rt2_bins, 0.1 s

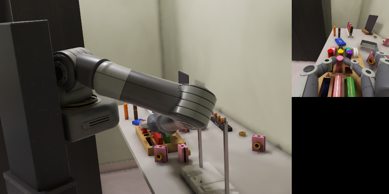R 534 174 91, 46 82 -33, 87 -49 0, 18, tips 0 -23 176, 30 100 174, 0 18 178, -30 100 174. Base. Camera -485 -940 593, 64 73 -24, 73 -67 -8

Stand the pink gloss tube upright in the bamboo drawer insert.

0 128 128 128 128 128 128 214 128 128 128 128 128 128 128 128 128 128 128 128 128 128 128
